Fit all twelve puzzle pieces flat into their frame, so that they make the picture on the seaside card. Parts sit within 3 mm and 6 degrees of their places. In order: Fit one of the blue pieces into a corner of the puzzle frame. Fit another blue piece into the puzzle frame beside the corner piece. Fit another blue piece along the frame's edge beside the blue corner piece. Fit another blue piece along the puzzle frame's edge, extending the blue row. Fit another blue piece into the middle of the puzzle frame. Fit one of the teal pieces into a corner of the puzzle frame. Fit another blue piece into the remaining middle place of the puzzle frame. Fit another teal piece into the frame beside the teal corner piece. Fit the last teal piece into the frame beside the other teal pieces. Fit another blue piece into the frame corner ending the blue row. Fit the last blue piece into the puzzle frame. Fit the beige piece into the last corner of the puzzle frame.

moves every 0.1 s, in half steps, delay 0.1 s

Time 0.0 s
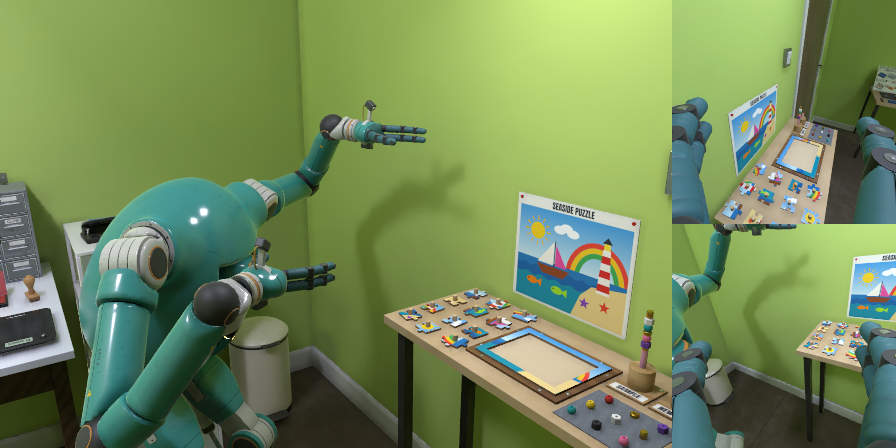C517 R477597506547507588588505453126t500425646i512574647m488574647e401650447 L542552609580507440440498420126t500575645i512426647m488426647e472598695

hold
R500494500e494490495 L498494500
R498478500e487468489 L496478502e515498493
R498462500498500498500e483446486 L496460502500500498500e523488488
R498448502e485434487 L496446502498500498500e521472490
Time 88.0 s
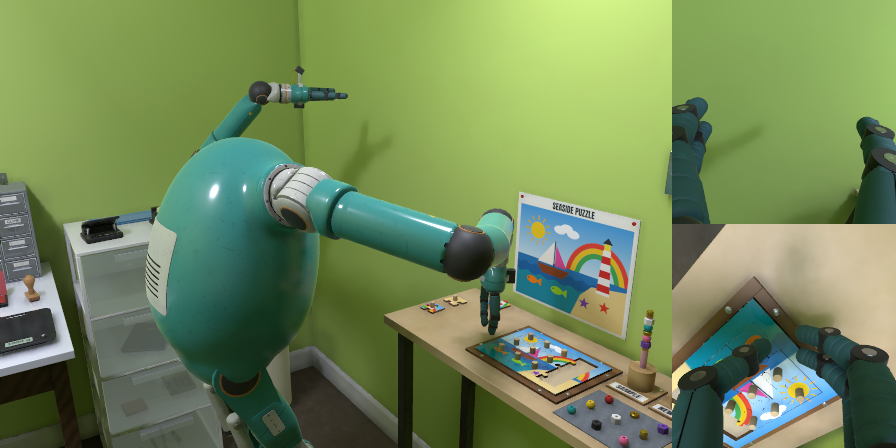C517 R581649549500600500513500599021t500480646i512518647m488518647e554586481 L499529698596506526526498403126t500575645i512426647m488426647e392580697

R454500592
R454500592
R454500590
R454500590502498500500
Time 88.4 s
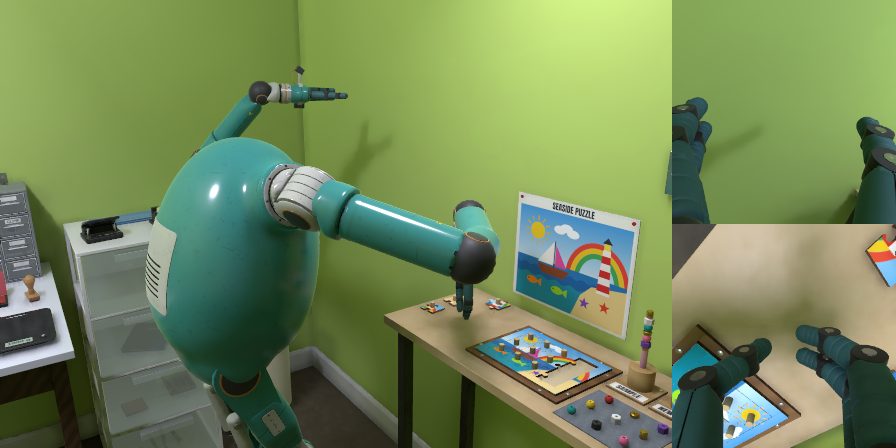C517 R572650566500600500512500599021t500480646i512518647m488518647e557591493 L499529698596506526526498403126t500575645i512426647m488426647e392580697

R456500588
R459502581500498500500
R466504571
R473508552
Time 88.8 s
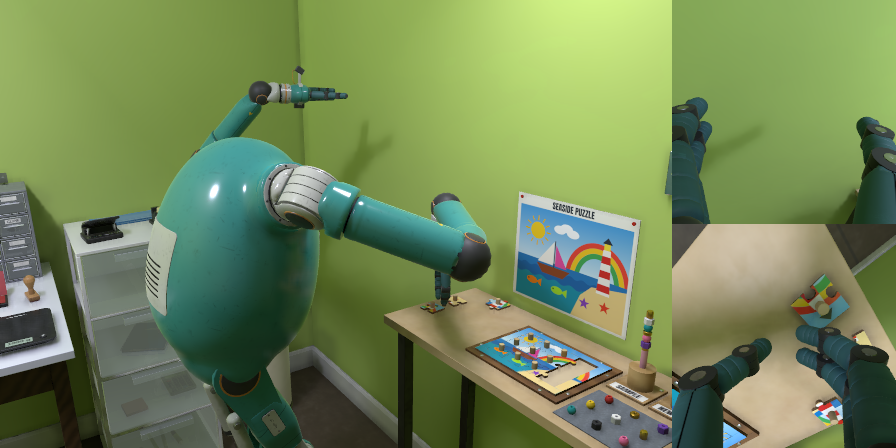C517 R562650587500600500510500599021t500480646i512518647m488518647e560598514 L499529698596506526526498403126t500575645i512426647m488426647e392580697

R483510533
R491510515
hold
hold
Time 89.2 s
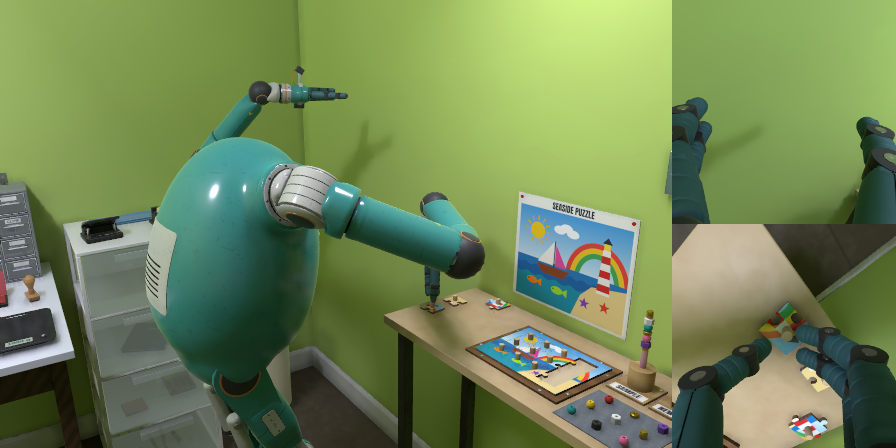C517 R559652593500600500510500599021t500480646i512518647m488518647e559599519 L499529698596506526526498403126t500575645i512426647m488426647e392580697

hold
R502508498
R500516498
R500518498
R500518500t500505500i500496500m500496500
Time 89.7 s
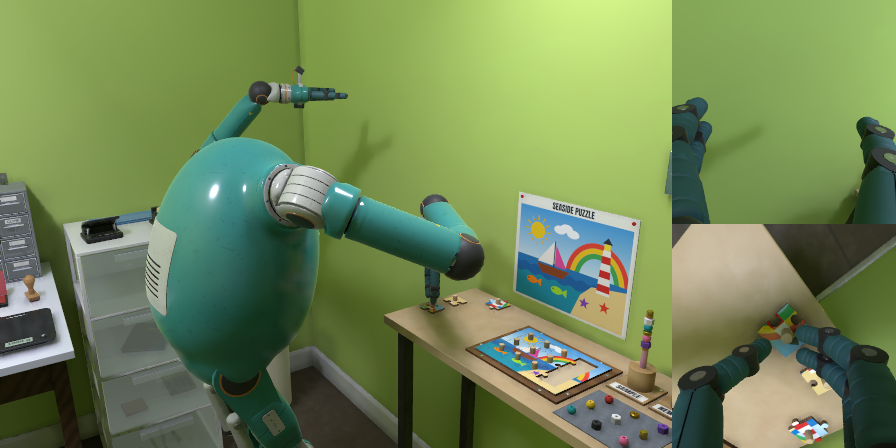C517 R559654593500600500510500599021t500480646i512518647m488518647e559600518 L499529698596506526526498403126t500575645i512426647m488426647e392580697

R500516500t500502500i500499500m500499500
R500512500t500503500i500497500m500497500
Rt500502499
hold
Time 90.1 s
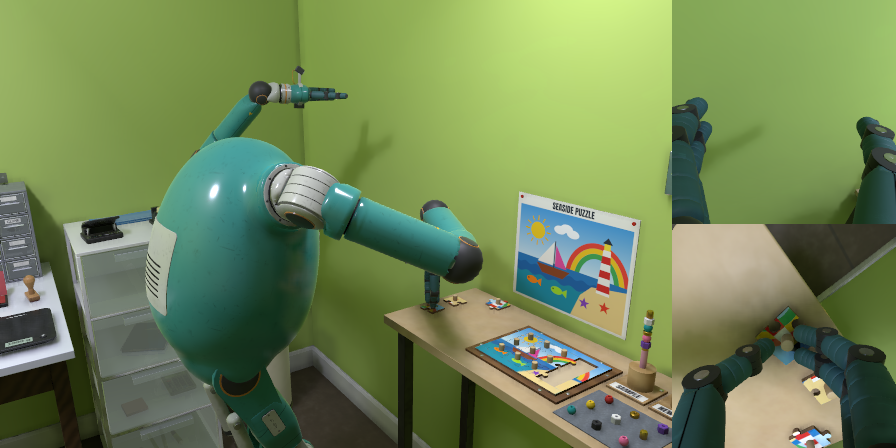C517 R559657593500600500510500599016t500483646i512516647m488516647e558601518 L499529698596506526526498403126t500575645i512426647m488426647e392580697

hold
Rt500501500
Rt500503501i500495500m500495500
hold
Rt500504500i500495500m500495500
Rt500505500i500494500m500495500
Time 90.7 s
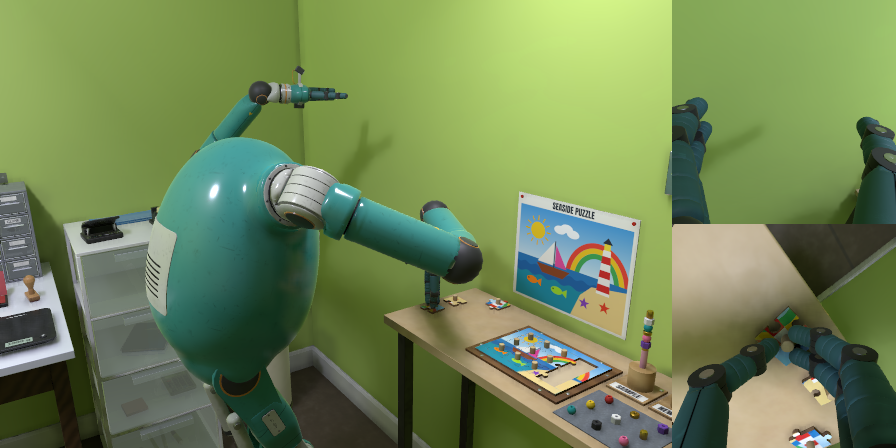C517 R559657593500600500510500599006t500488646i512511647m488511647e558602518 L499529698596506526526498403126t500575645i512426647m488426647e392580697

Rt500505500i500495500m500495500
Rt500500499i500494500m500497500
Rt500501499i500499499m500499499
hold
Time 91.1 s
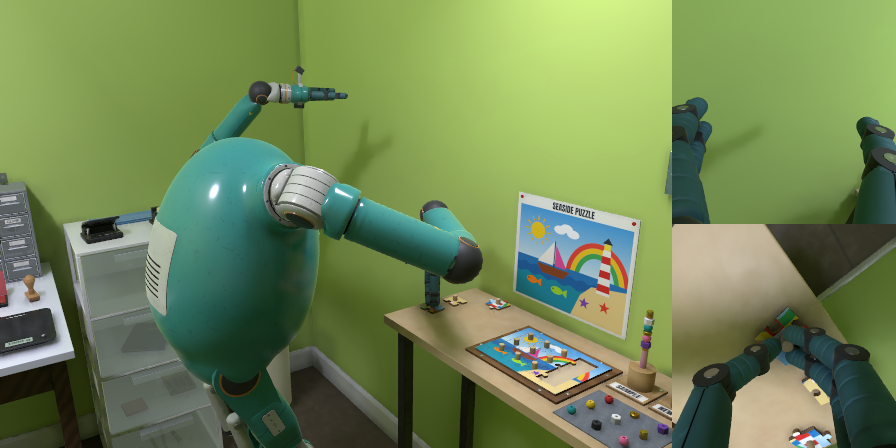C517 R559657593500600500510500599002t500488646i512507647m488508647e558602518 L499529698596506526526498403126t500575645i512426647m488426647e392580697

hold
hold
R500490500
R500478498
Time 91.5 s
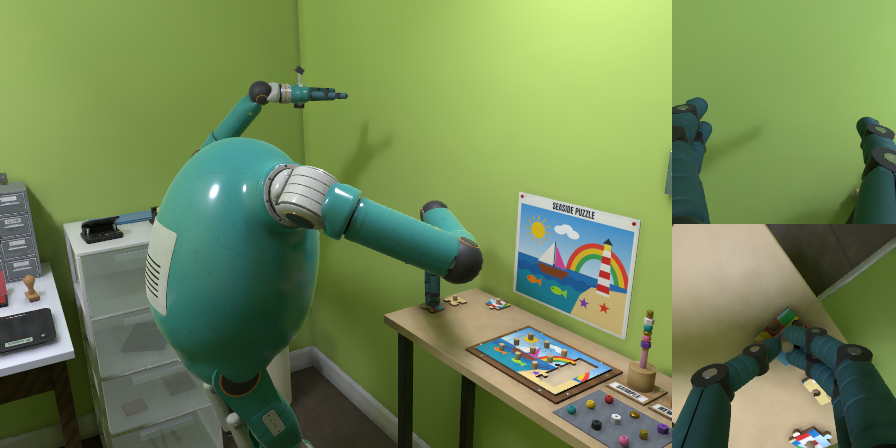C517 R559657593500600500510500599002t500489646i512508647m488509647e558602518 L499529698596506526526498403126t500575645i512426647m488426647e392580697

R509466491
R518462479
R532468461e511470463
R545480446500502500500
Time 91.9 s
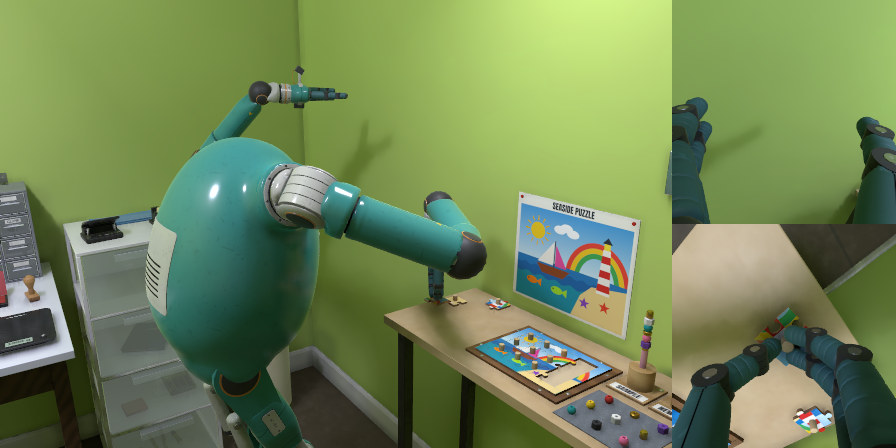C517 R563649588500600500510500599002t500489646i512508647m488509647e560596513 L499530698596506526526498403126t500575645i512426647m488426647e392580697

R558490433
R563498425500502502500
R565502421500502502500
R567500420500504500500
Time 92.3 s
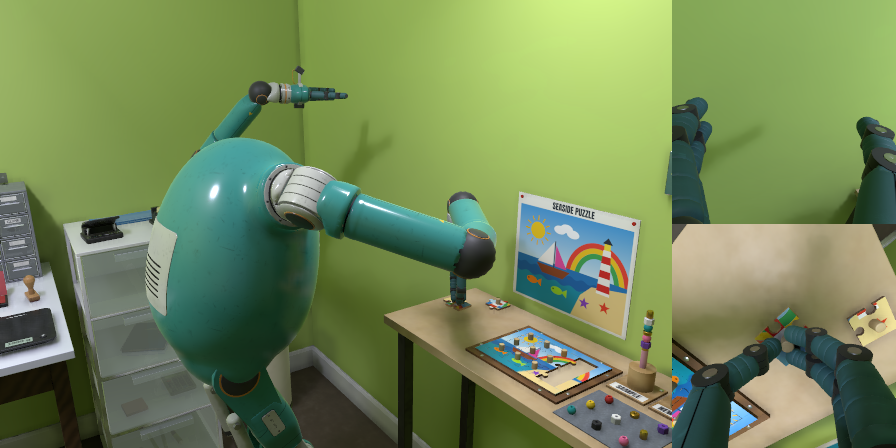C517 R576648573499600500512500599002t500489646i512508647m488509647e559592499 L499529698596506526526498403126t500575645i512426647m488426647e393580697

R567500422
R567500422
R565500421498502500500
R565500421
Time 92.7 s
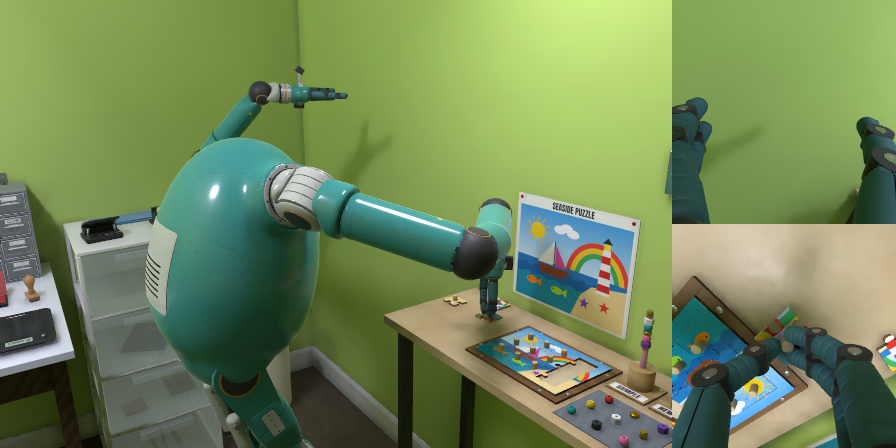C517 R589647557500600500513500599002t500489646i512508647m488509647e558588490 L499529698596506526526498403126t500575645i512426647m488426647e393580697

R565500421500504498500
R567500422
R567500422500502500500
R567500422500502500500
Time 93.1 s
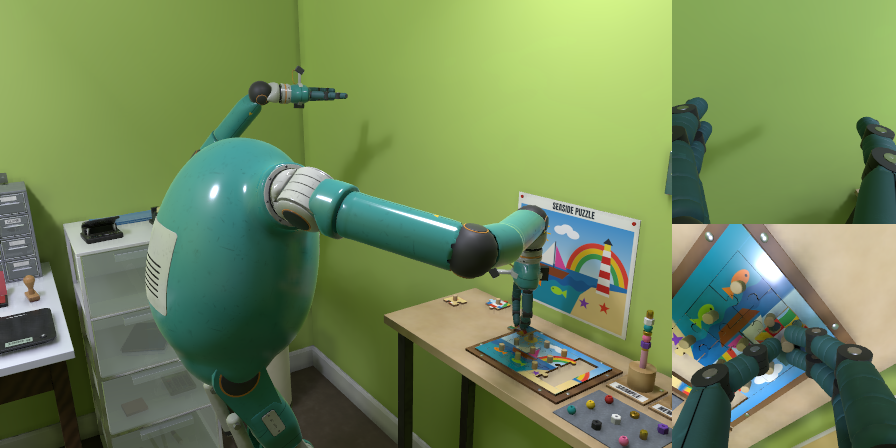C517 R605648538500600500516500599002t500489646i512508647m488509647e555584482 L499529698596506526526498403126t500575645i512426647m488426647e392580697

R567500422
R565500423498502498500
R558500431
R551502440500502500500
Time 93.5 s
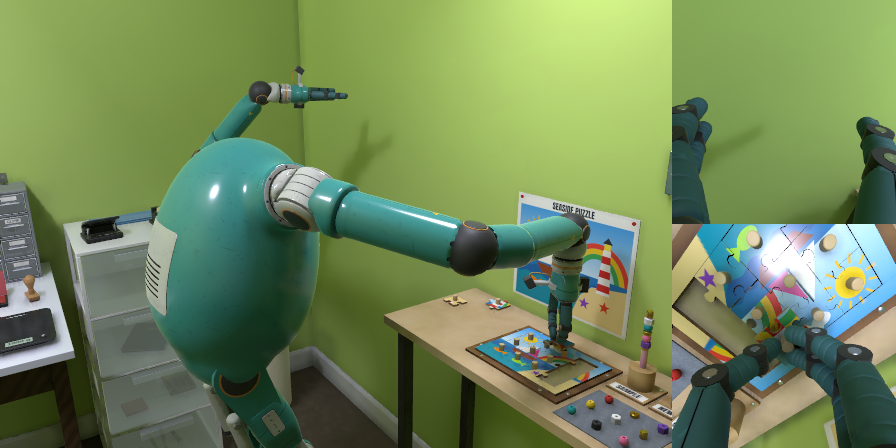C517 R617648523500600500517500599002t500489646i512508647m488509647e555582482 L499529698596506526526498403126t500575645i512426647m488426647e393580697

R538506457500502500500
R525510472
R511520487
R504528496
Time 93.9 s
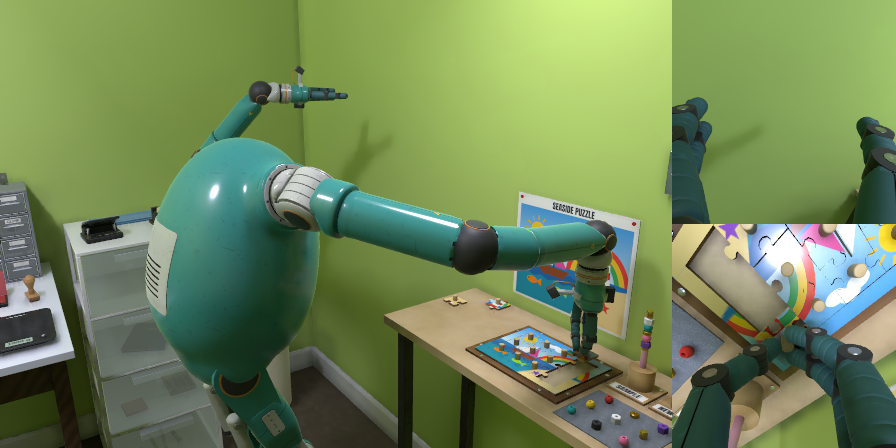C517 R625650514500600500518500598002t500489646i512508647m488509647e556584485 L499529698596506526526498403126t500575645i512426647m488426647e393580697

R500522500e500502502
hold
hold
hold
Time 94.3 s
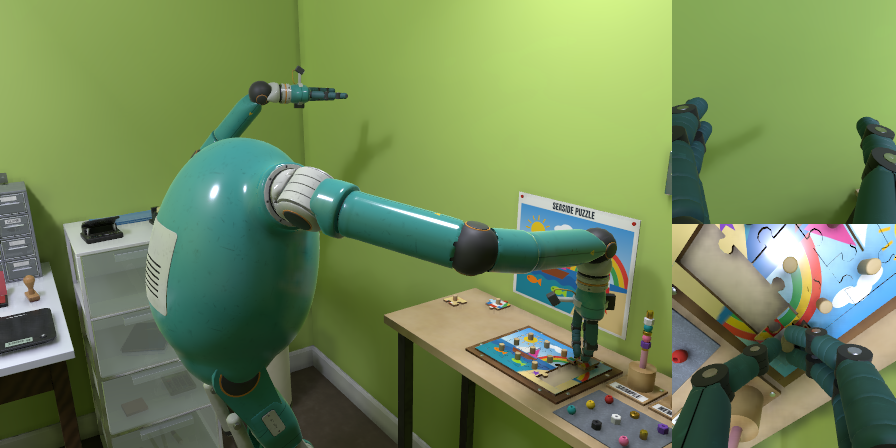C517 R625653514500600500518500598002t500489646i512508647m488509647e556584485 L499529698596506526526498403126t500575645i512426647m488426647e393580697

R498504500
R498506500
R500506500
R500506500
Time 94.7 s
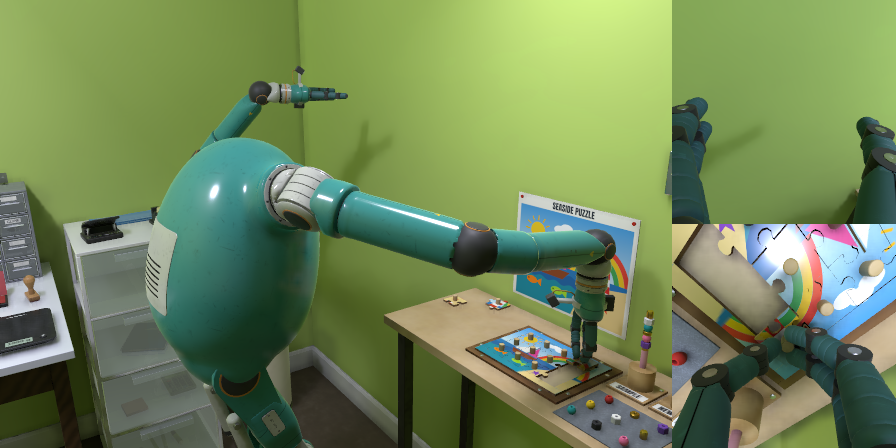C517 R624654514500600500518500598002t500489646i512508647m488509647e556584485 L499529698596506526526498403126t500575645i512426647m488426647e393580697

R500506500
R500508500
R500510500
R500512500
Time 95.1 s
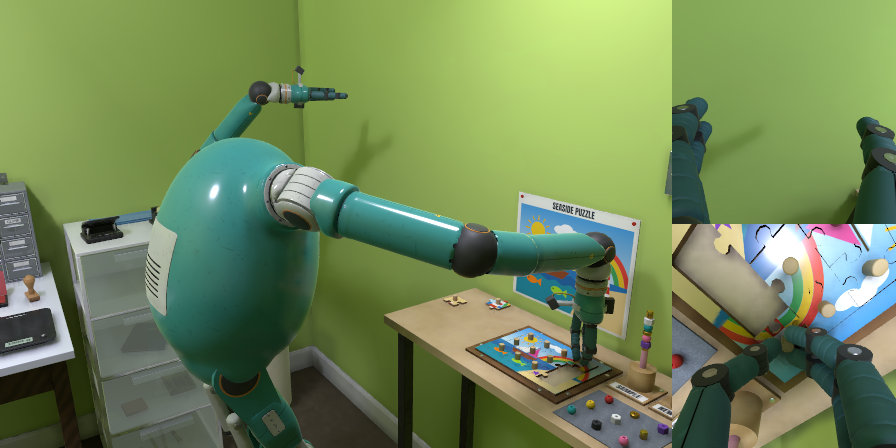C517 R625655514500600500518500598002t500489646i512508647m488509647e556585486 L499529698596506526526498403126t500575645i512426647m488426647e392580697

hold
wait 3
Rt500498500i500503500m500503500
Rt500495500i500506500m500506500
Rt500495500i500507500m500506500
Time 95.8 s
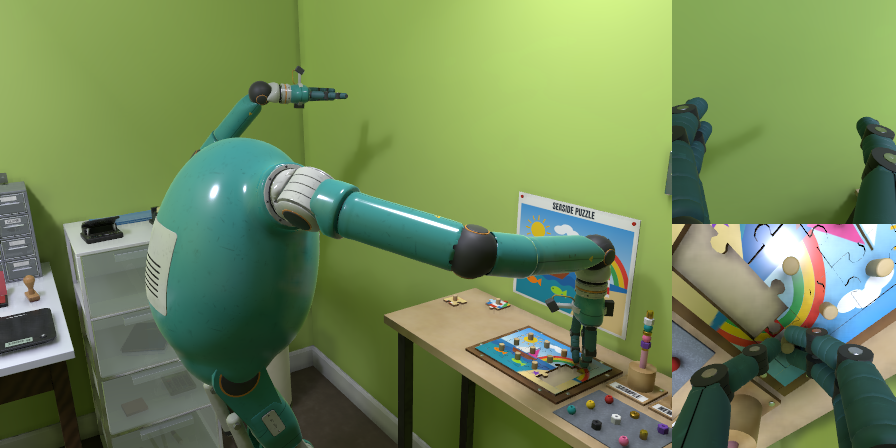C517 R624656514500600500518500598006t500487646i512510646m488511646e556586486 L499530698596506526526498403126t500575645i512426647m488426647e392580697

Rm500505500
R500500500
R500490500t500496500i500504500m500504500
R500474500
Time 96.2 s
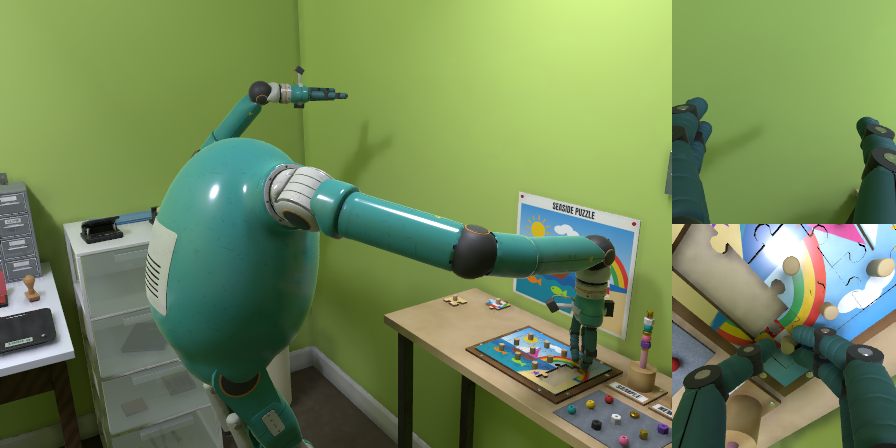C517 R624656514500600500518500598016t500483646i512516646m488516646e556585486 L499529698596506526526498403126t500575645i512426647m488426647e393580697

R499466506i500503500
R494474520
R488484541m500501500
R483492561500498500500
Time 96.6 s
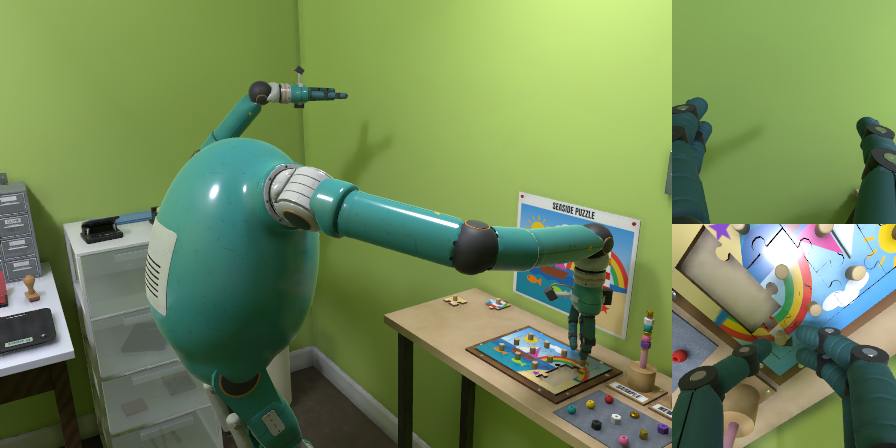C517 R623650519500600500518500598021t500481646i512518647m488518646e557583485 L499529698596506526526498403126t500575645i512426647m488426647e393580697

R479496580
R473498596500498500500
R473500604500496500500
R471502604
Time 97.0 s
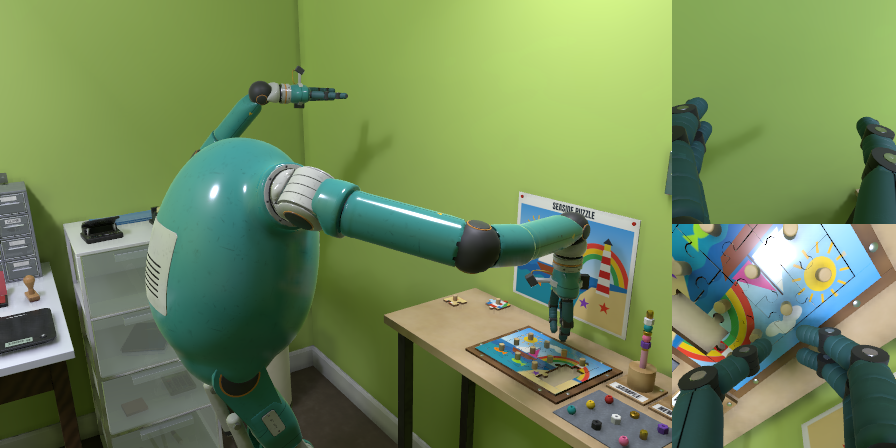C517 R618650538500600500516500599021t500481646i512519647m488519646e559586492 L499529698596506526526498403126t500575645i512426647m488426647e393580697

R471500604500498500500
R473500604500498500500e515506560
R473500606500496502500
R473498604
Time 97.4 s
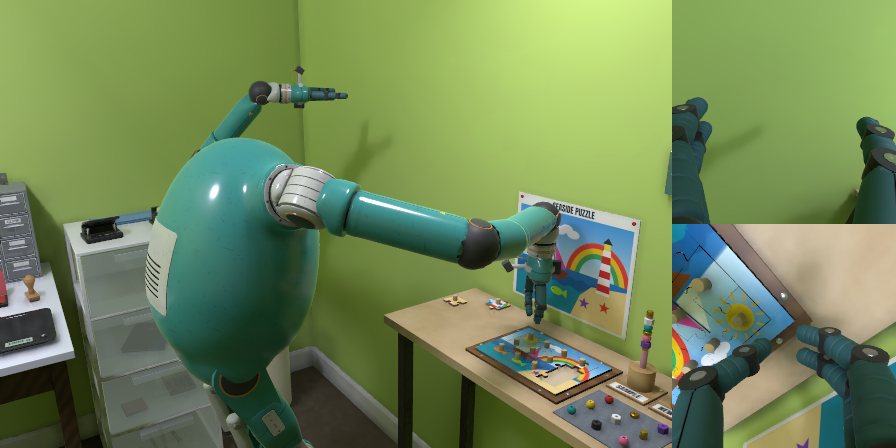C517 R612650561500600500514500599021t500481646i512519647m488519646e562588506 L499529698596506526526498403126t500575645i512426647m488426647e393580697

R471500604500496500500
R471500604
R473502598502498500500
R476502588502498500500
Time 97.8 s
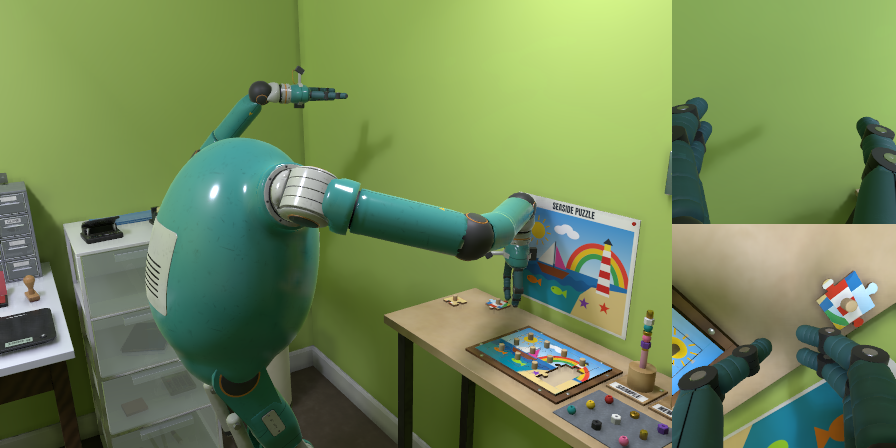C517 R606650584500600500512500599021t500481646i512519647m488519646e563590522 L499529698596506526526498403126t500575645i512426647m488426647e393580697

R482506569
R488510547500498500500
R492510527
hold
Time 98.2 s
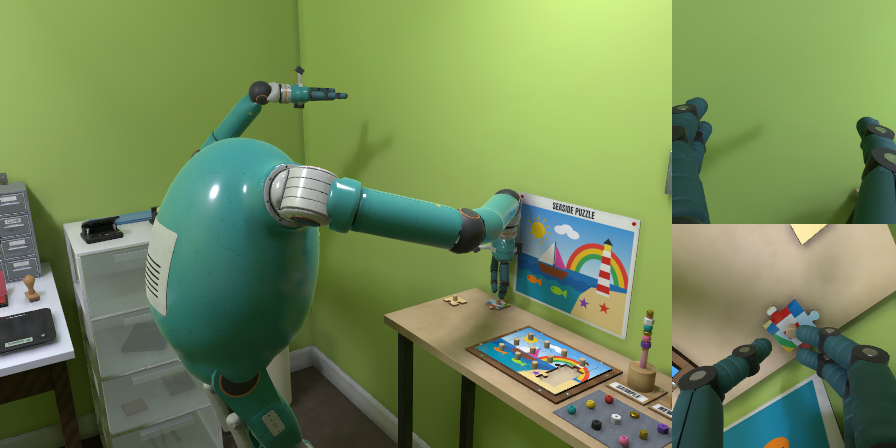C517 R603651595499600500510500599021t500481646i512519647m488519646e562590531 L499529698596506526526498403126t500575645i512426647m488426647e393580697

R500500502
hold
hold
R500508500
R500518498
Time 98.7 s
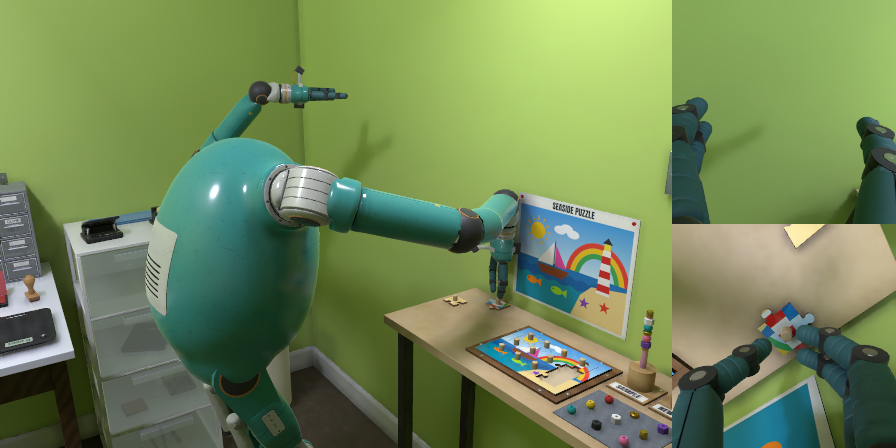C517 R603651595500600500510500599021t500481646i512519647m488519646e562590533 L499529698596506526526498403126t500575645i512426647m488426647e393580697

R500522498
R500518500t500504500i500496500m500496500
R500514500t500502500i500499500m500499500
R500512500i500499500m500499500
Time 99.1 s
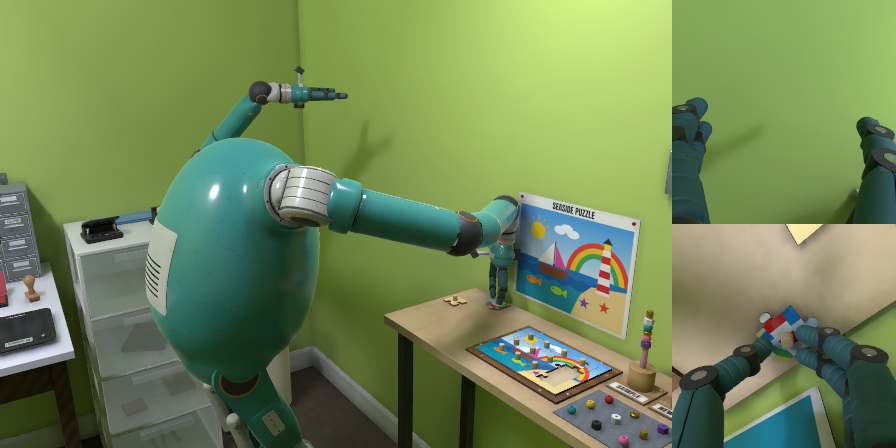C517 R603656595499600500510500599017t500483646i512517647m488517647e561593533 L499529698596506526526498403126t500575645i512426647m488426647e393580697

Rt500501500i500499500m500499500
Rt500502500
Rt500504500i500497500m500497500
Rt500505500i500495500m500495500
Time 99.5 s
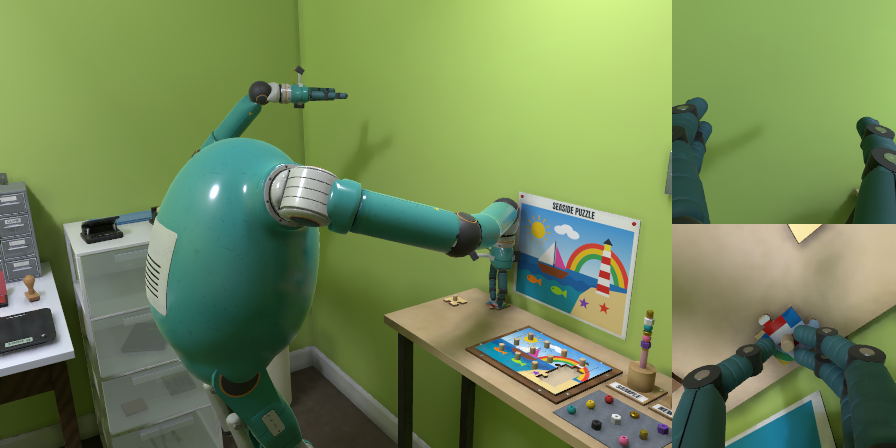C517 R603657595500600500510500599014t500485646i512516647m488516647e561593533 L499529698596506526526498403126t500575645i512426647m488426647e393580697

Rt500505500i500495500m500495500
Rt500505500i500495500m500495500
Rt500505500i500495500m500495500
Rt500505500i500495500m500495500
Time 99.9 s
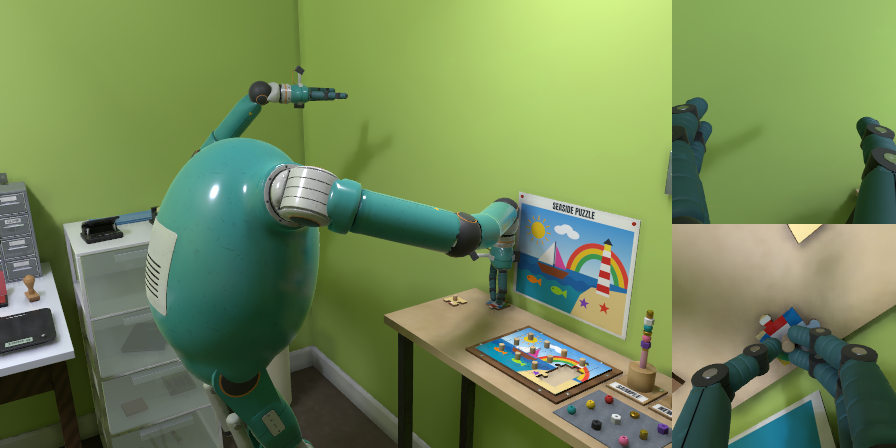C517 R603657595500600500510500599003t500490646i512510647m488510647e561593533 L499529698596506526526498403126t500575645i512426647m488426647e393580697

Rt500500499i500494500m500495500
Rt500503499i500498499m500498499
hold
hold
hold
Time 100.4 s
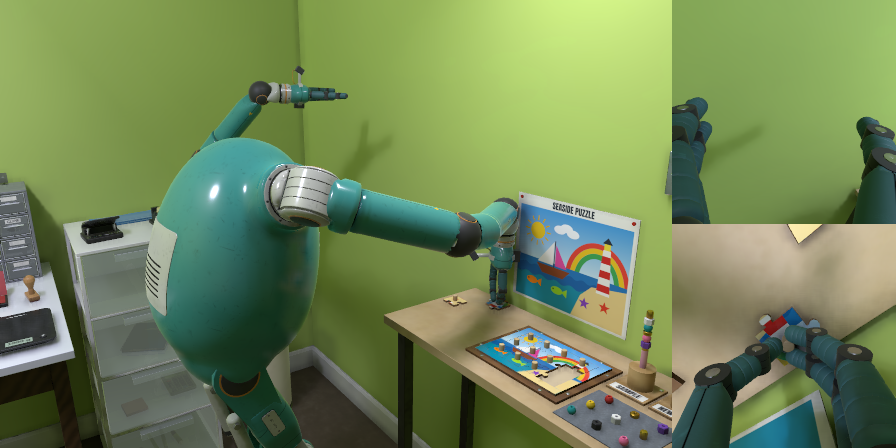C517 R603657595500600500510500599002t500491646i512509647m488509647e561593533 L499529698596506526526498403126t500575645i512426647m488426647e393580697

R500490500
R500478498
R501466486500500498500
R505462468
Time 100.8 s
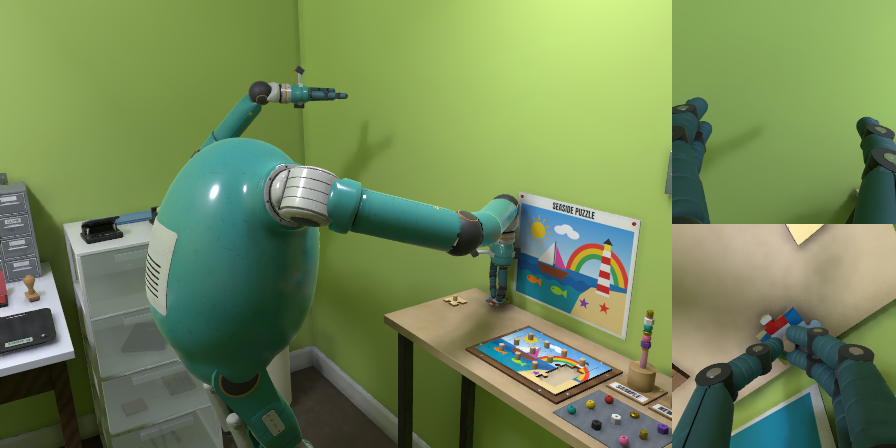C517 R603652594500600500510500599002t500491646i512510647m488510647e562591531 L499529698596506526526498403126t500575645i512426647m488426647e393580697

R509470445
R511480423e508486428
R513492403e504488414
R515496393e496490407
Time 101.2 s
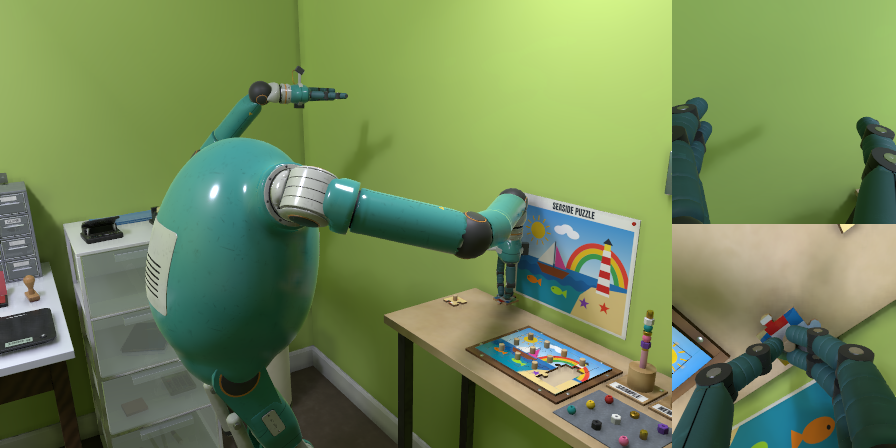C517 R605647578501600500510500599002t500491646i512510647m488510647e563589516 L499529698596506526526498403126t500575645i512426647m488426647e392580697

R516502389
R516500389
R516500389
R516500387
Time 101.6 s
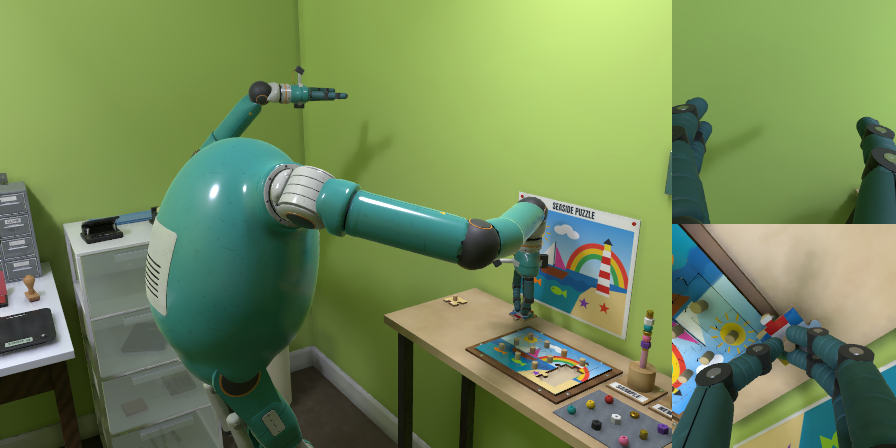C517 R608648557501600500510500599002t500491646i512510647m488510647e561587501 L499530698596506526526498403126t500575645i512426647m488426647e392580697

R516500387500502502500
R516500389
R516500389
R516500391
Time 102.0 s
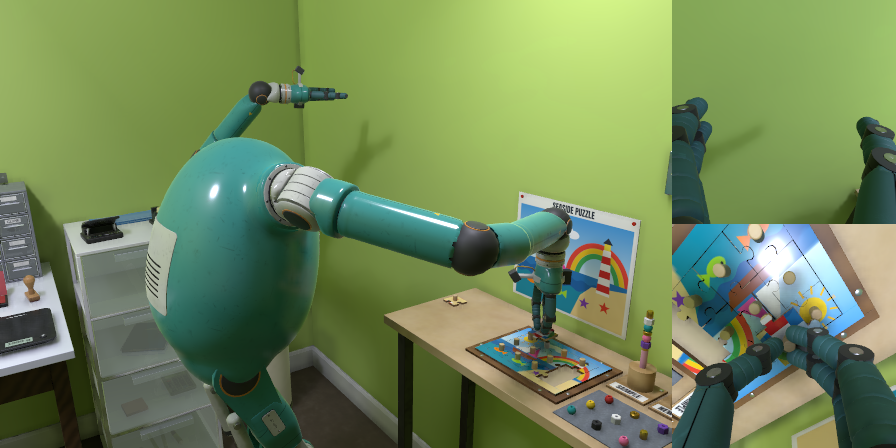C517 R611648532500600500511500599002t500491646i512510647m488510647e556584485 L499529698596506526526498403126t500575645i512426647m488426647e392580697

R515500401
R514502415
R510506437e488484477
R506510458
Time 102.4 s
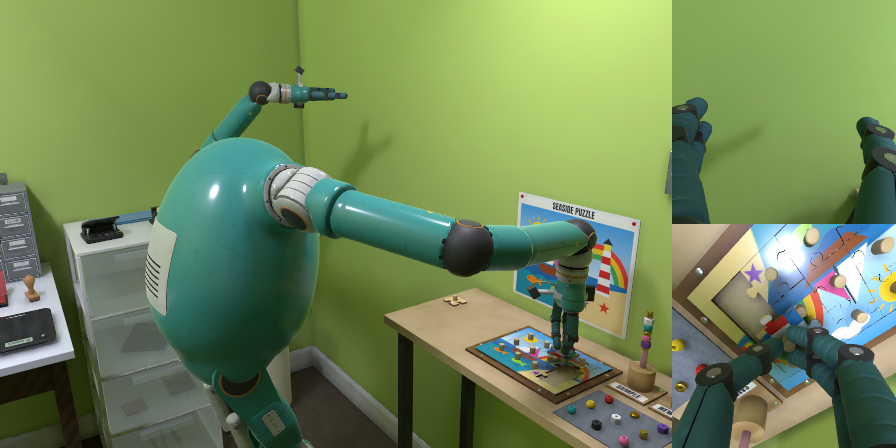C517 R614648512500600500511500599002t500491646i512510647m488510647e551580475 L499529698596506526526498403126t500575645i512426647m488426647e392580697

R504520480
R500528496
R500522500
hold
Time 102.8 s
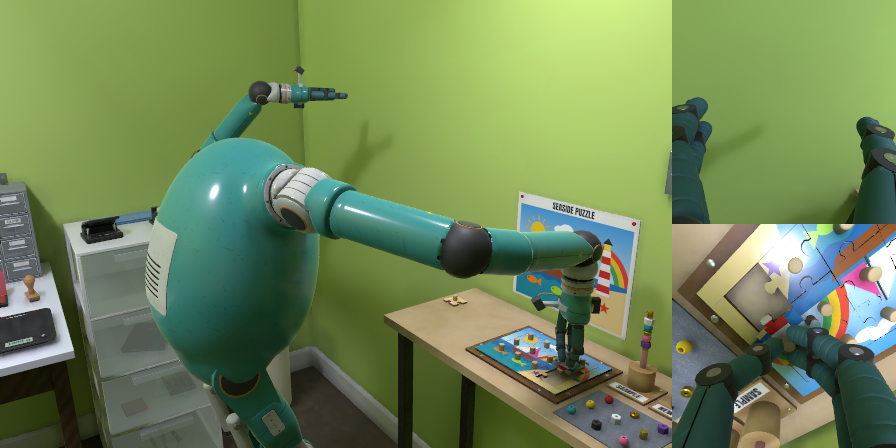C517 R615653508500600500511500599002t500491646i512510647m488510647e550580473 L499529698596506526526498403126t500575645i512426647m488426647e393580697

hold
hold
R500502500
R500504500500498500500
R498506498
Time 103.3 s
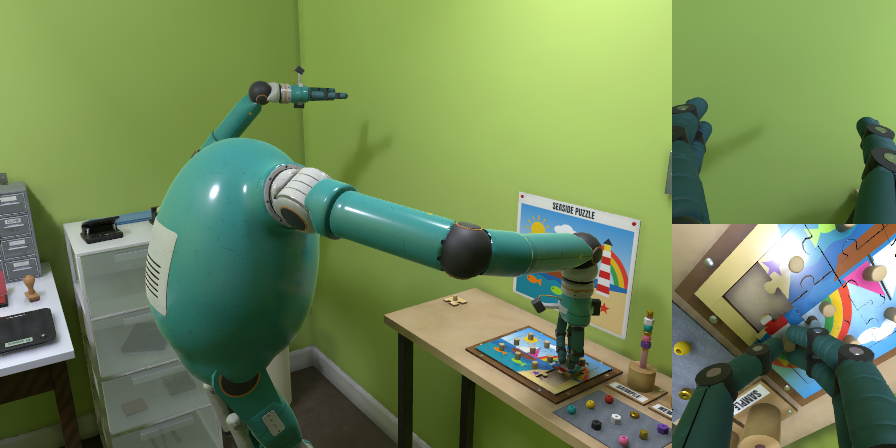C517 R615653508500600500511500599002t500491646i512510647m488510647e550581473 L499529698596506526526498403126t500575645i512426647m488426647e393580697

R500506498
R500506500
R500508502
R500510500
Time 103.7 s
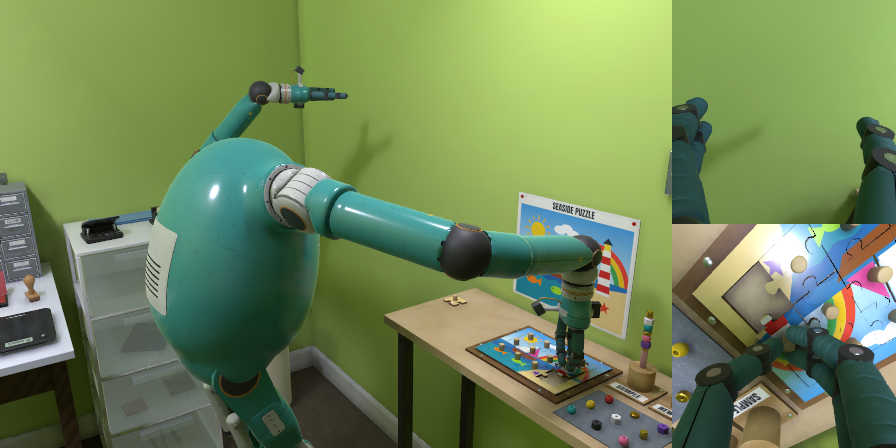C517 R615654508500600500510500599002t500491646i512510647m488510647e550581474 L499529698596506526526498403126t500575645i512426647m488426647e393580697

R500512500
hold
R498504500
hold
hold
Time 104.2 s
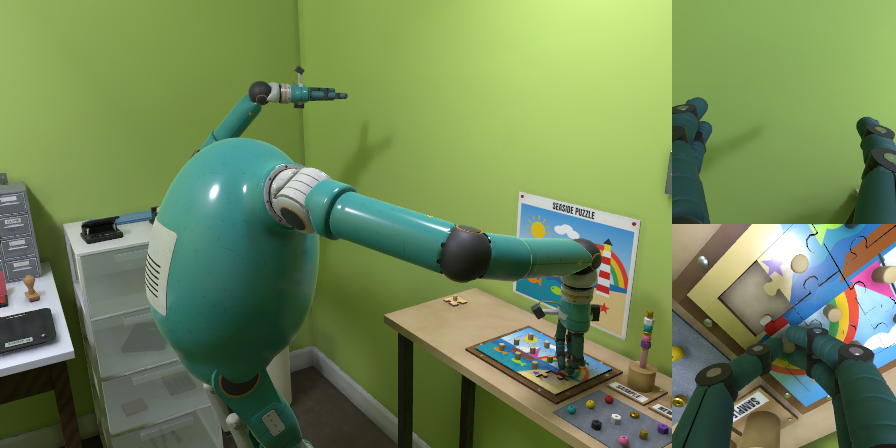C517 R615656508500600500510500599001t500491646i512509647m488509647e550582474 L499530698596506526526498403126t500575645i512426647m488426647e393580697

Rt500502499
Rt500500499i500500499m500501500
Rt500496499i500503500m500504500
Rt500493500i500506500m500506500
Rt500493500
Rt500496500
hold
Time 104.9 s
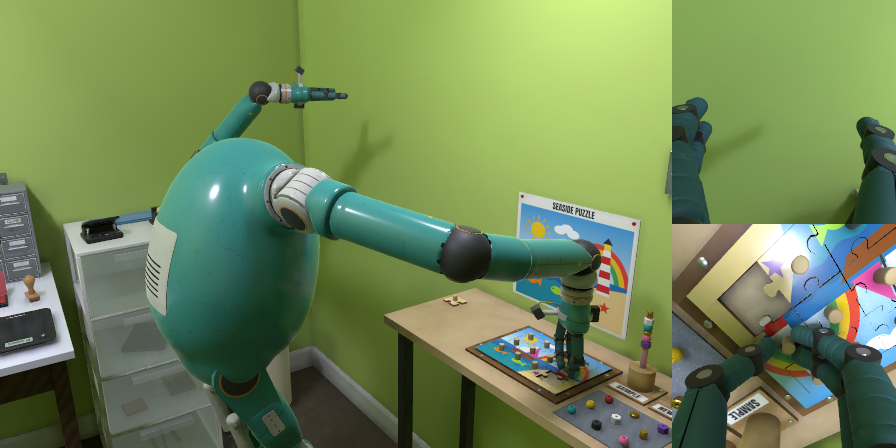C517 R615656508500600500510500599014t500484645i512515647m488515647e550582474 L499529698596506526526498403126t500575645i512426647m488426647e393580697

hold
R500498500t500496500i500504500m500504500
R500482500
R500468502t500497500i500503500m500503500
R497468512500496500500m500501500
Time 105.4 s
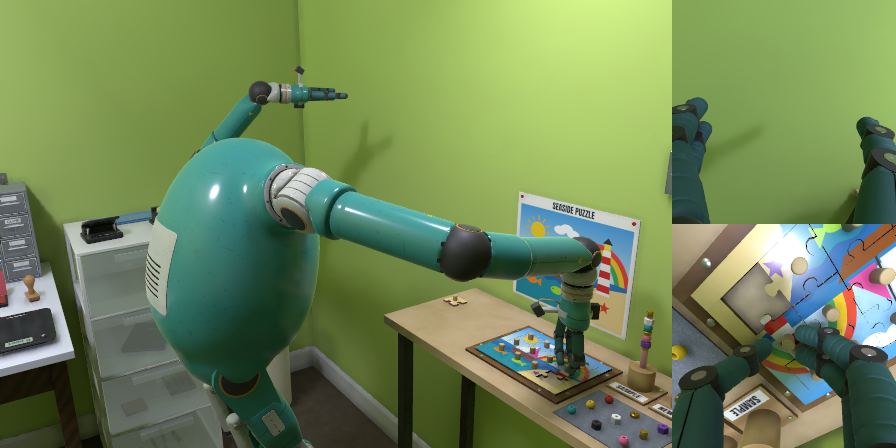C517 R615653508500600500510500599021t500480645i512518647m488518647e550580473 L499529698596506526526498403126t500575645i512426647m488426647e393580697

R492480525500494500500
R482488547500488500500
R474494566500484500500
R467498581500480500500
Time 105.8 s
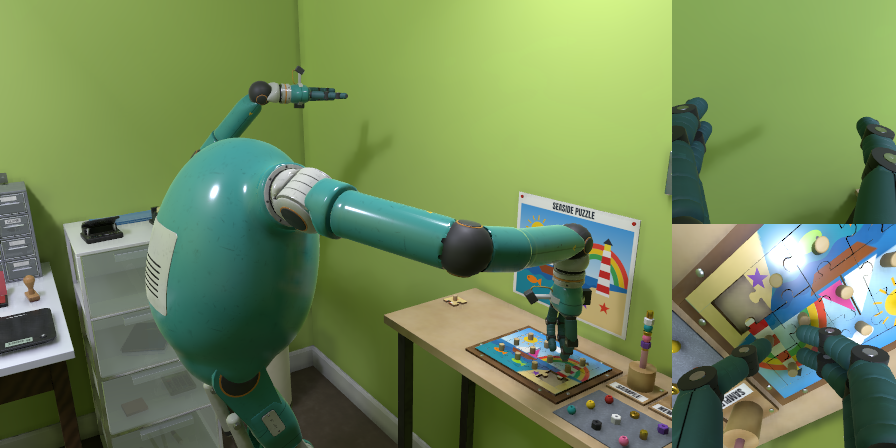C517 R611650518500600500502500600022t500480645i512519647m488519647e551580474 L499529698596506526526498403126t500575645i512426647m488426647e393580697

R462498591500476500500
R460498595500476500500
R462500595500476500500
R462502595500476502500e520514546
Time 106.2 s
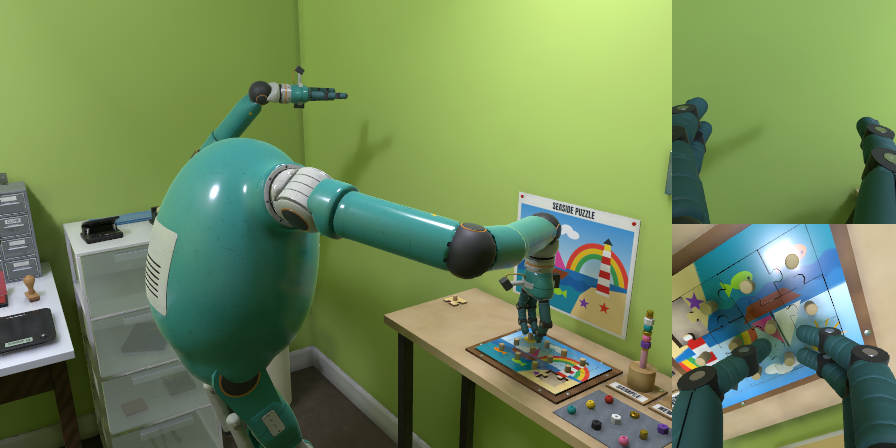C517 R604649535500600500486500599022t500480645i512519647m488519647e553583479 L499529698596506526526498403126t500575645i512426647m488426647e393580697

R461500597500476502500
R462500595502476500500
R460502595502474500500
R462500595500476500500
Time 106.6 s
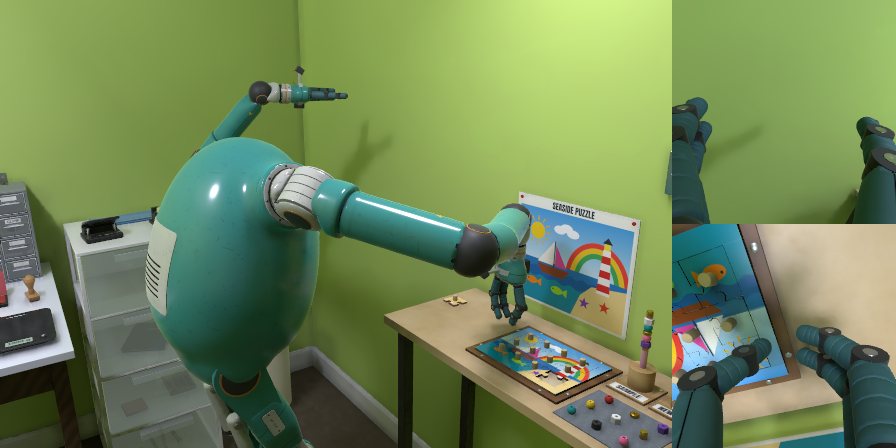C517 R594650559500600500466500594022t500480645i512519647m488519647e558588493 L499530698596506526526498403126t500575645i512426647m488426647e392580697

R462500595500476500500
R462500595500476500500
R462500595500476500500
R461500597500476500500
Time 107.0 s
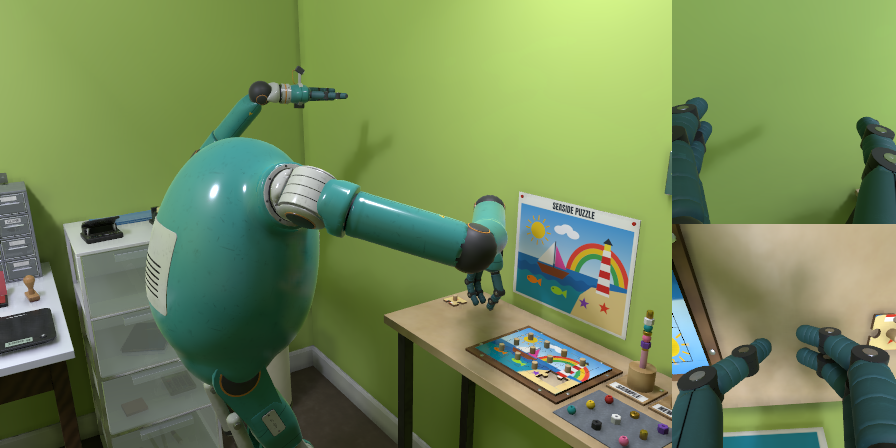C517 R587650577500600500451500587022t500480645i512519647m488519647e561591505 L499529698596506526526498403126t500575645i512426647m488426647e392580697

R462500595502476500500
R464500585502478500500
R470504572500482500500
R479508552500486500500
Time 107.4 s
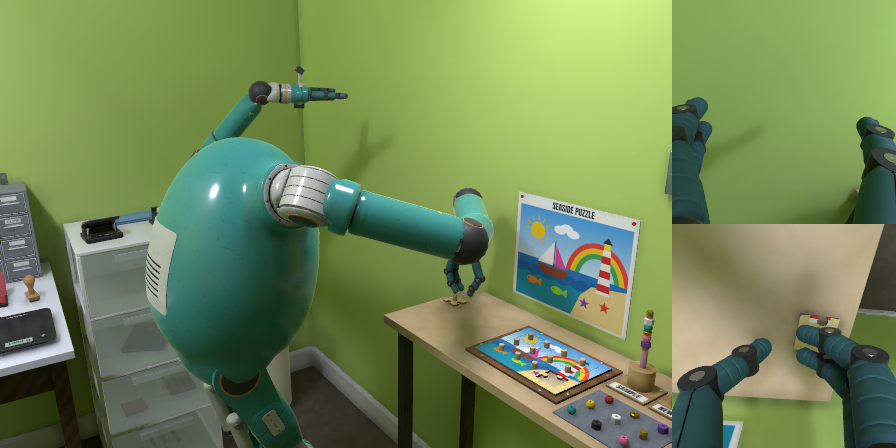C517 R579650597500600500437500578022t500480645i512519647m488519647e562593522 L499529698596506526526498403126t500575645i512426647m488426647e392580697

R487510535500490500500
R492508517
hold
hold
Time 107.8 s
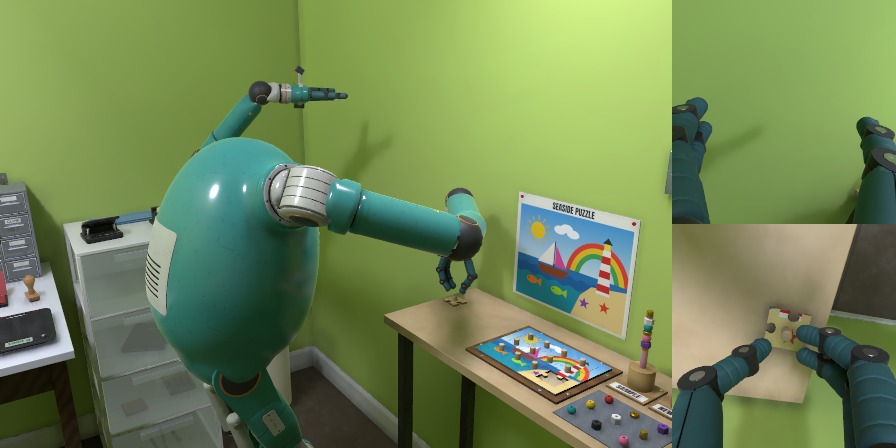C517 R576651603500600500433500574022t500480645i512519647m488519647e561594530 L499529698596506526526498403126t500575645i512426647m488426647e392580697

hold
R500508498
R502516498
R500520498
R500518500t500504500i500496500m500496500
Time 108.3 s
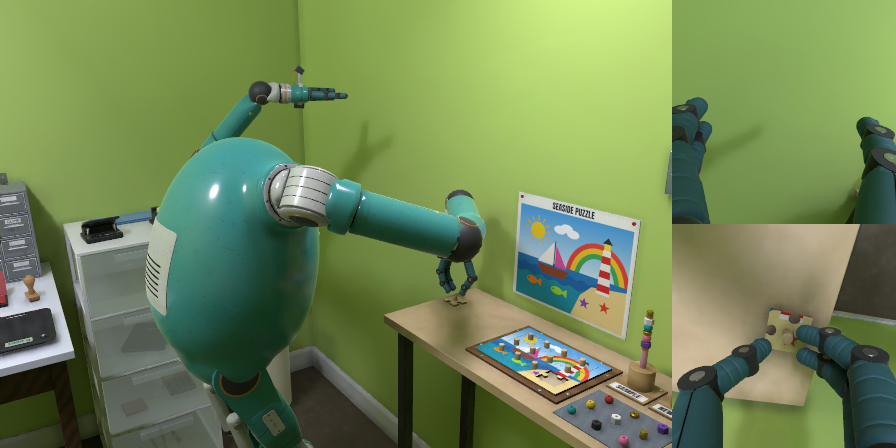C517 R576654603500600500433500574022t500480645i512519647m488519647e560595530 L499529698596506526526498403126t500575645i512426647m488426647e392580697

R500516500t500502500i500499500m500499500
R500512500i500499500m500499500
R500508500t500501500i500499500m500499500
hold
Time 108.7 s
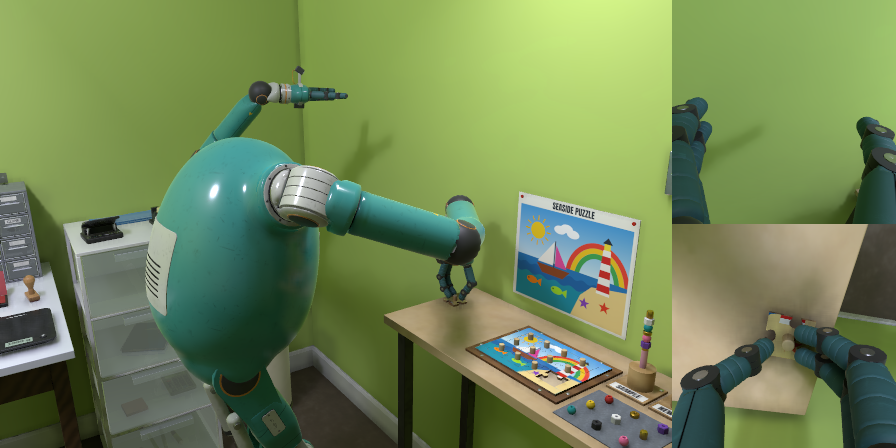C517 R576656603500600500433500574018t500482645i512517647m488517647e560596530 L499529698596506526526498403126t500575645i512426647m488426647e392580697

Rt500502500i500497500m500497500
Ri500499500m500499500
Rt500503500i500497500m500497500
Rt500505500i500495500m500495500
Rt500505500i500495500m500495500
